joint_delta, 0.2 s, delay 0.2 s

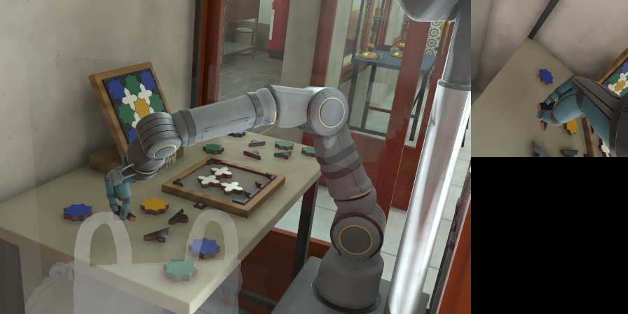R joints -8 20 42 87 -51 69 82, 475 249 57, 0 0 -100, 94 -34 0, 7, tips 13 24 104, 13 49 105, 6 37 57. Torso joints 338. Base. Camera -79 933 533, 39 -84 -37, -89 -45 8

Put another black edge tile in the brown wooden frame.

R692249438727752279190493t501512496i502490496m500500498 B500500500
